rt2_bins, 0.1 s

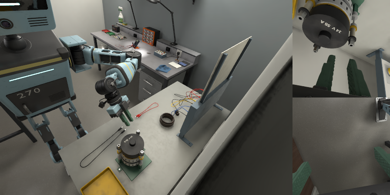R 31 -448 717, -1 2 -100, 0 100 2, 110. L 545 249 1024, 54 19 -82, -36 93 -2, 22. Base. Camera 878 -15 1563, -50 56 -66, 69 72 9

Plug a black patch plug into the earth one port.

0 128 128 128 128 128 128 0 128 128 128 128 128 128 203 127 123 128
